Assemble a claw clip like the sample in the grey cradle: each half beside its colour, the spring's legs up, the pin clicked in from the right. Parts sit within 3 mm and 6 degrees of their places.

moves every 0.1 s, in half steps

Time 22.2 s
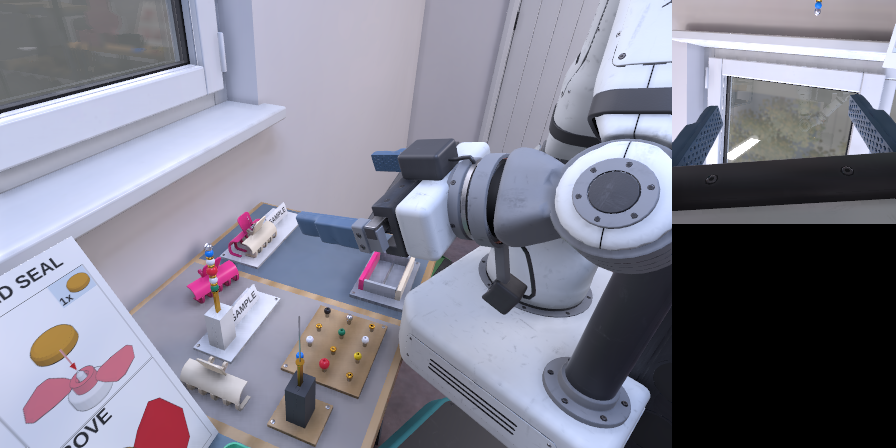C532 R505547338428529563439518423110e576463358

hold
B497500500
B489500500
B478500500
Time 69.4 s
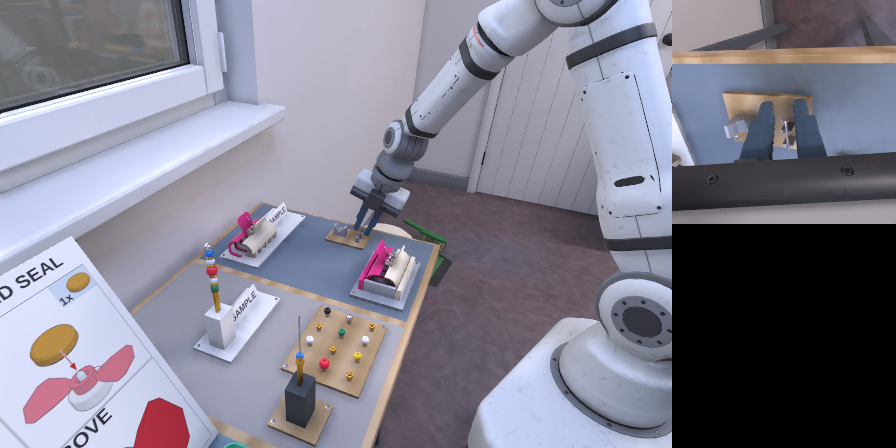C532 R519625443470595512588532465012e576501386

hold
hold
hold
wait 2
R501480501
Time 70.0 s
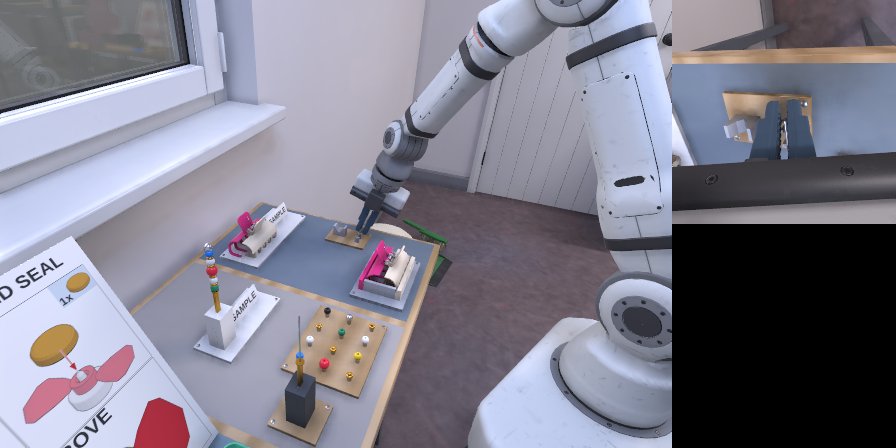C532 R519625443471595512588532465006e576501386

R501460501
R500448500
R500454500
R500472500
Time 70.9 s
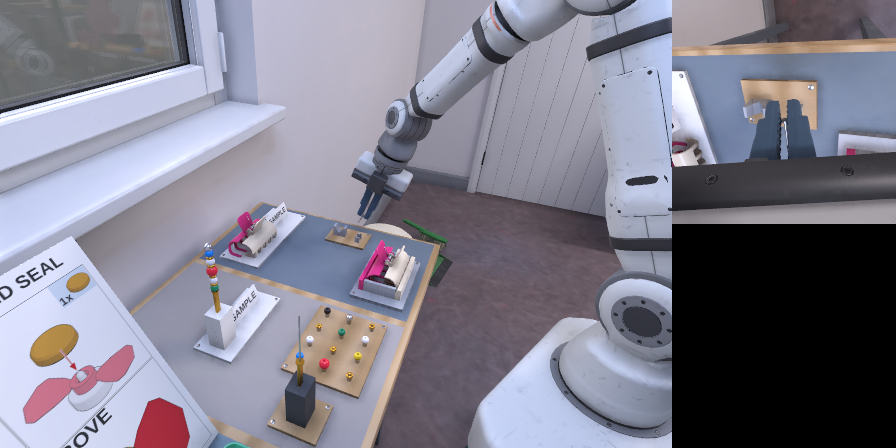C532 R521614442472595511589530464006e580497380

R560442444492502473500
R568450432490502469500
R562484424490504466500
R548522419490502469500
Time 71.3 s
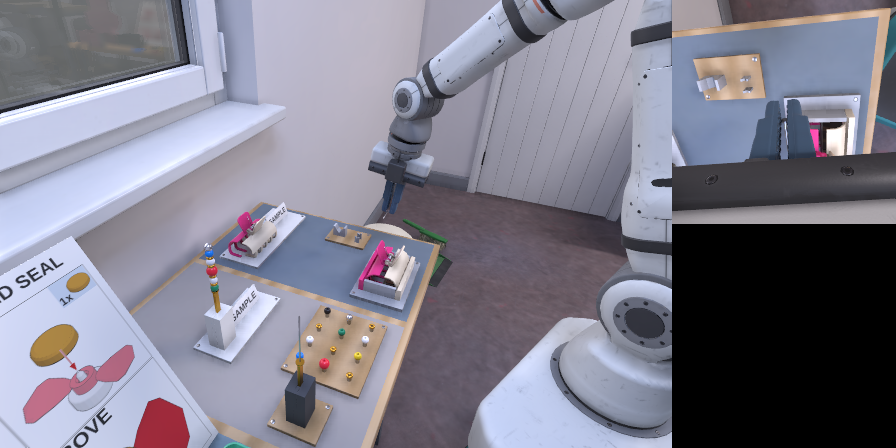C532 R533605429491599507592511461006e587492368

R526552434492502479500
R508556456495500490500
R501538479
hold
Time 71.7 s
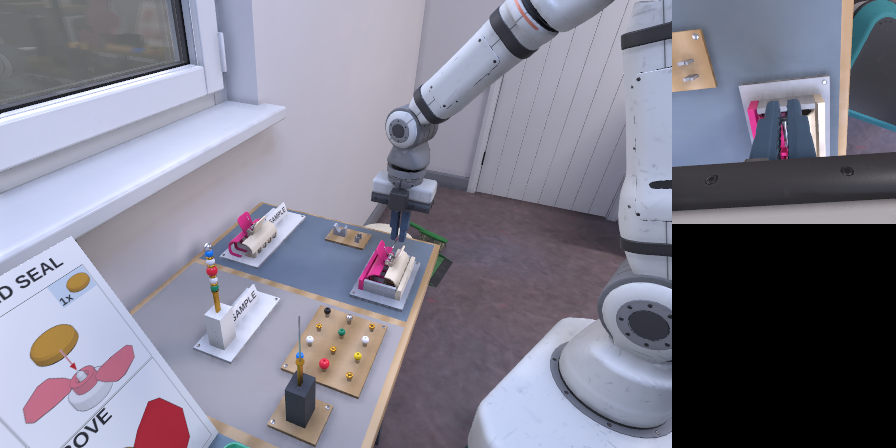C532 R536615419501600503592500461006e583493369

R501500499
hold
hold
R500502500
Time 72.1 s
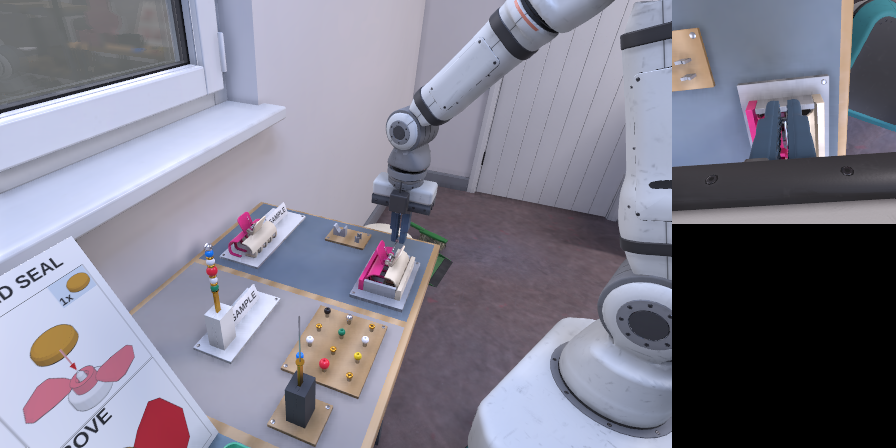C532 R536615419501600503592500461006e583493369

R499506499501500501500
R498508496
R498506493
R498502493
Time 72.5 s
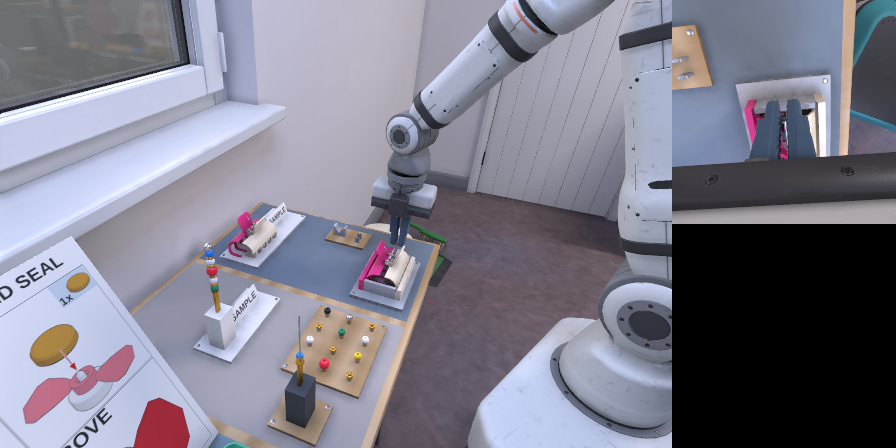C532 R536616418500600504592501461006e583493369

R497500492
R495500490
R497500489
R497500489
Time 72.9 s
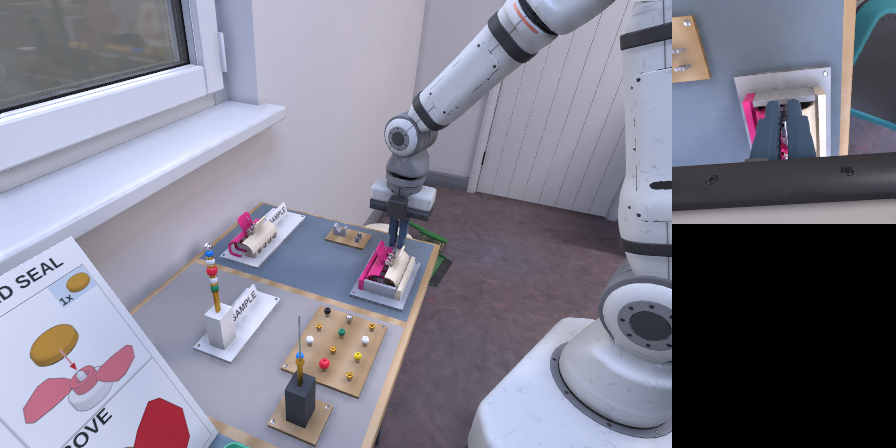C532 R535616416500600504592501461006e583493368

R497498489
R494500489
R495500490
R495500490
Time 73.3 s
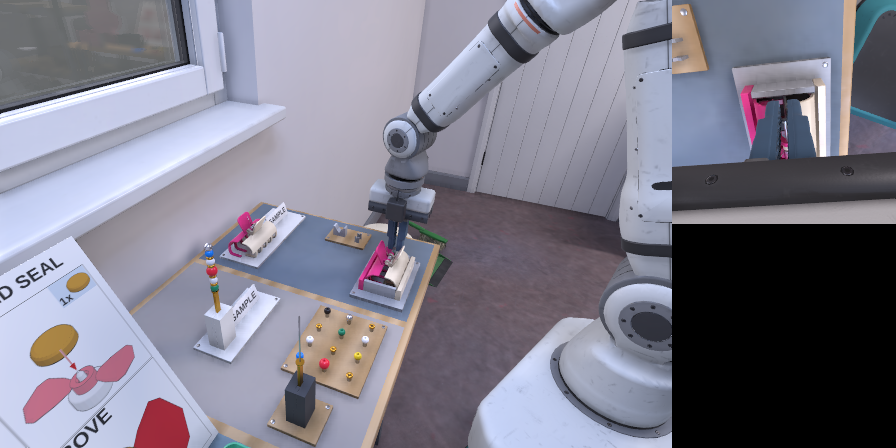C532 R534616414500600504592501461006e583492367

R495500487
R495502487
R495502487
R494502486
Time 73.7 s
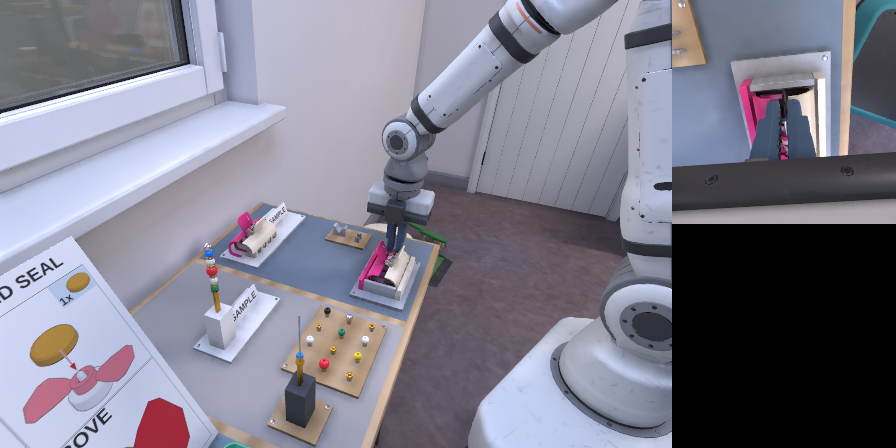C532 R533616412501600504592501461006e583492366

R495502485
R495504487
R497504492
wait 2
R500502497
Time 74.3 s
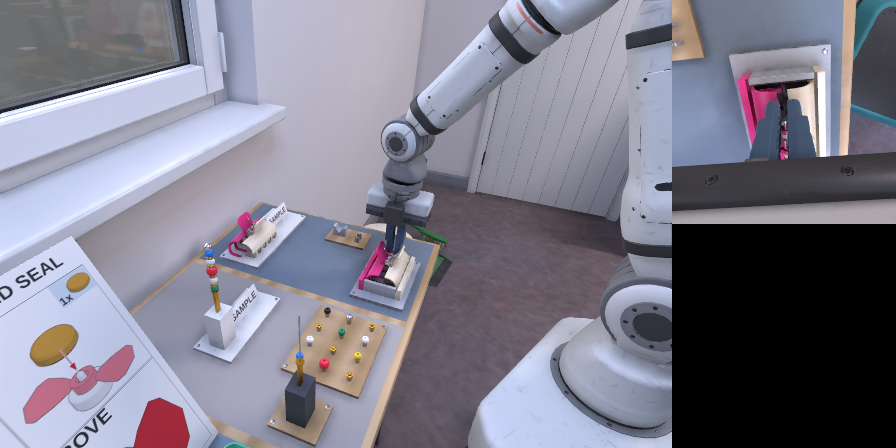C532 R533616411500600504592501461006e582492366

R500502500500502500510
R500502500500502500507
hold
hold
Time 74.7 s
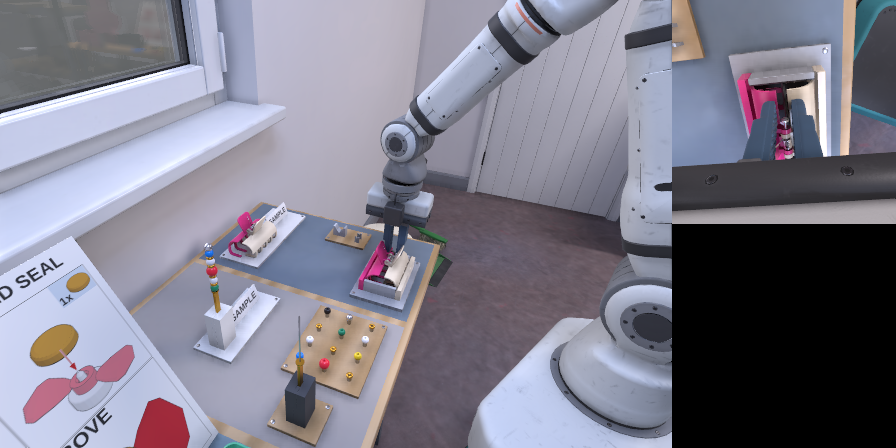C532 R533617411501600504592501460013e582492366

hold
R502500507496498502500
R505498513492496503500
R505498513493496502500
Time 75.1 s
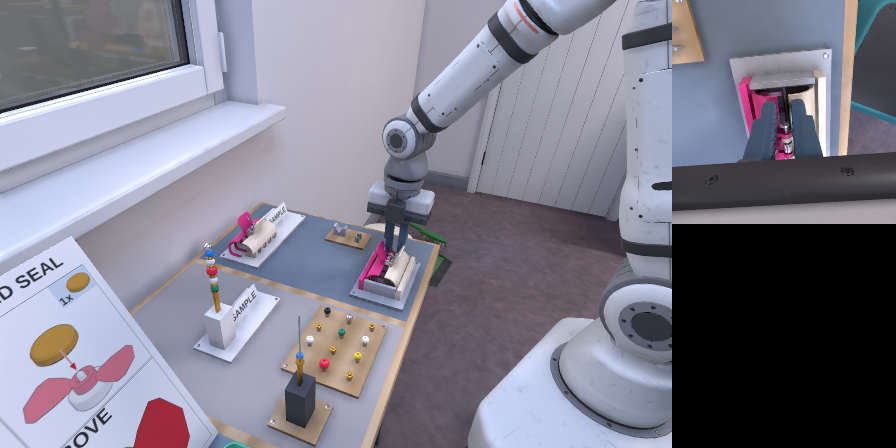C532 R533616413499600501592501462013e582492367

R502498507
hold
R501500501
R501500501500500500488
R500500500
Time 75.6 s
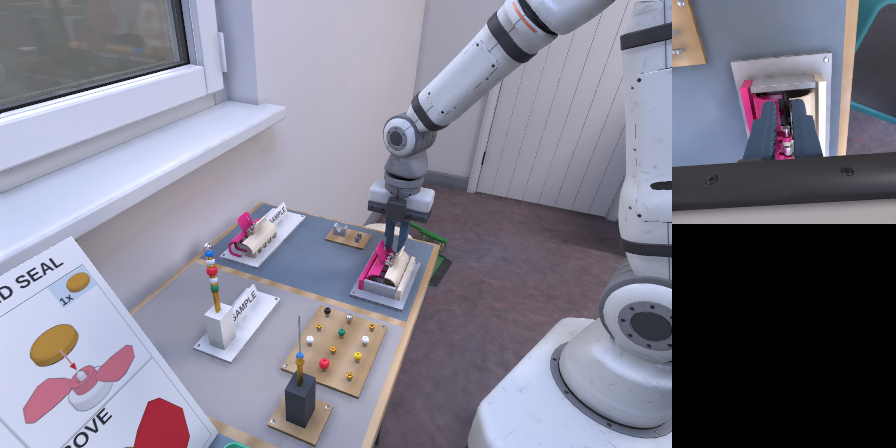C532 R534616413499600500593501462013e582492368

hold
hold
hold
hold
R501500499
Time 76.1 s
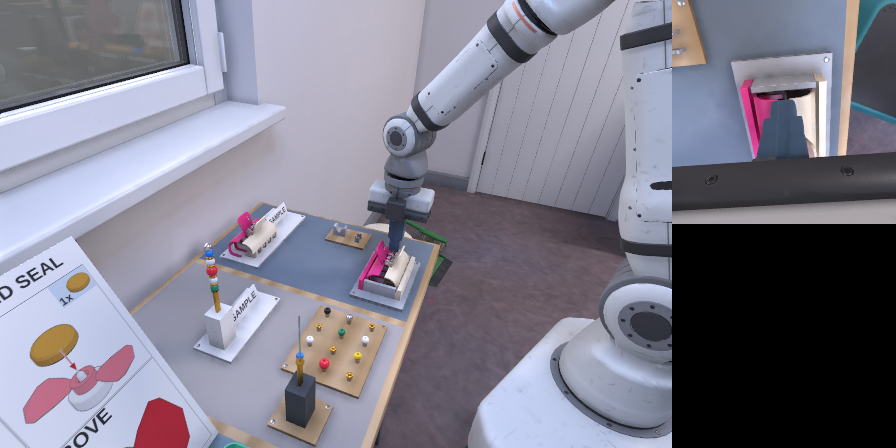C532 R533616413499600500593501462000e582493368

R500500494
R495500490
R494500489
R497500489
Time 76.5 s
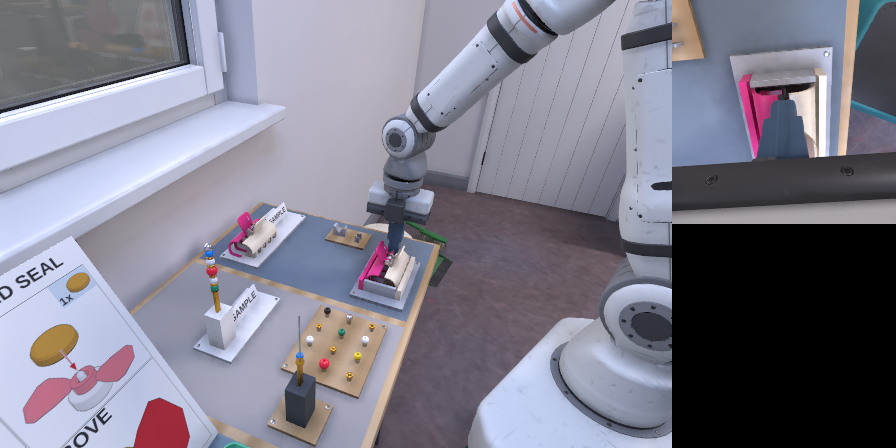C532 R533616412499600500593501462000e582492367

R495502487
R494502486
R495502487
R497500489
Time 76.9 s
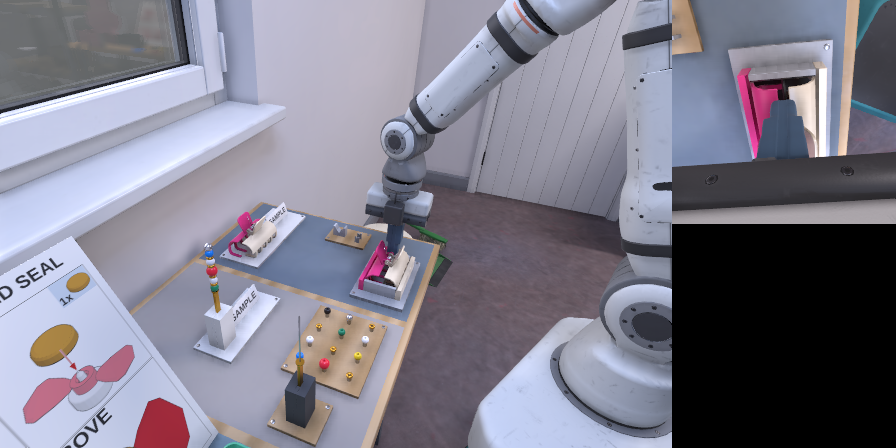C532 R532617410500600501593501462000e582492367

hold
R497502492
hold
hold
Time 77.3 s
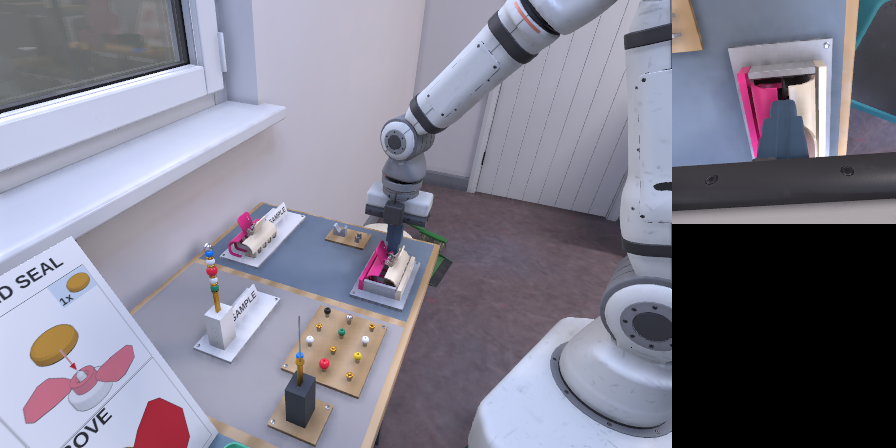C532 R532616410500600501593501462000e582492366

R502492504
R506478514
R506448514500500503500
R503422500503500506540
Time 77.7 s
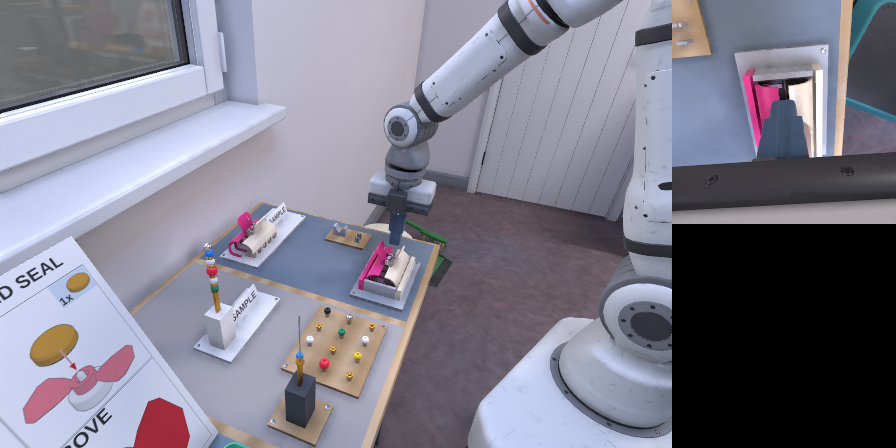C532 R533609412499600501593502462000e585491365

R499416469509500511540
R498428449515500519540
R498448446516500521540
R498464455513500518540
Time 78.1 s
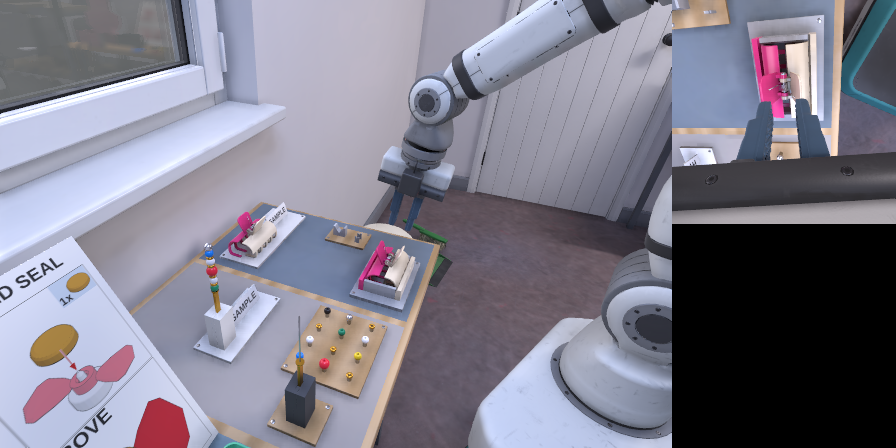C532 R533596403486598511591517463024e600487350

R498482473
R498494490502500504500
hold
hold
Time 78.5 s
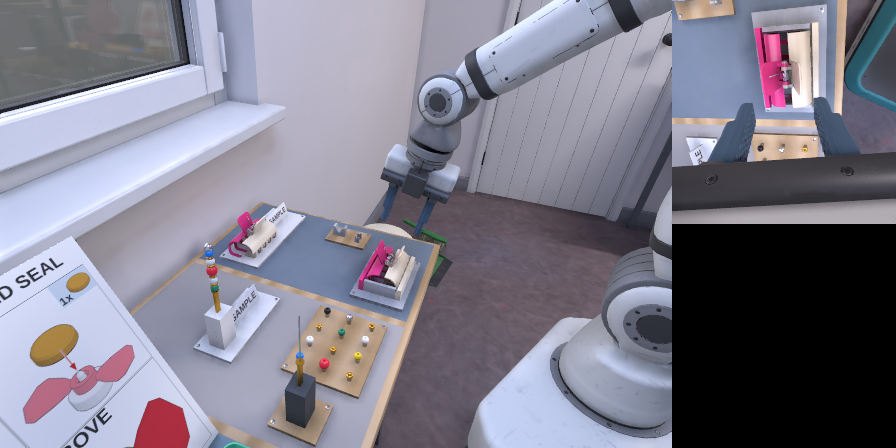C532 R532594400483598513591520464050e605487346

hold
hold
hold
hold
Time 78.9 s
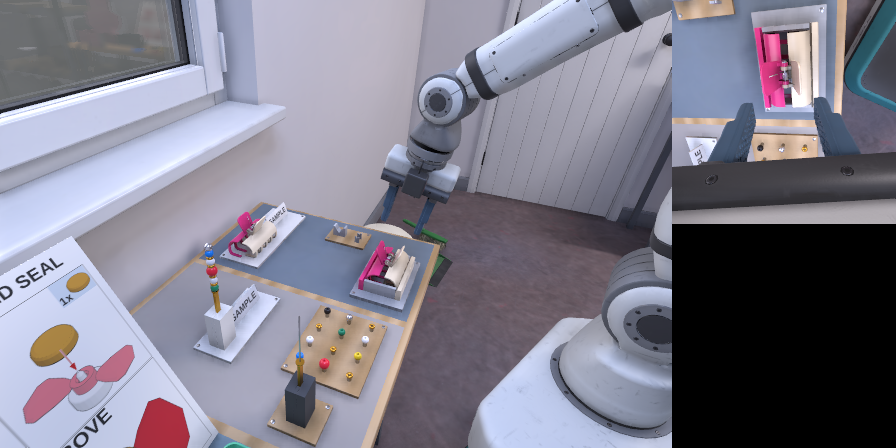C532 R532594400483598513591520464050e605487346

hold
hold
hold
hold
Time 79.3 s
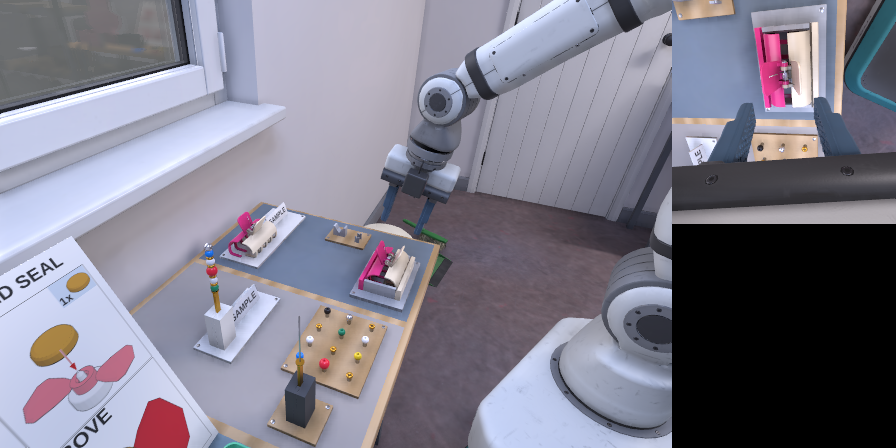C532 R532594400483598513591520464050e605487346

done
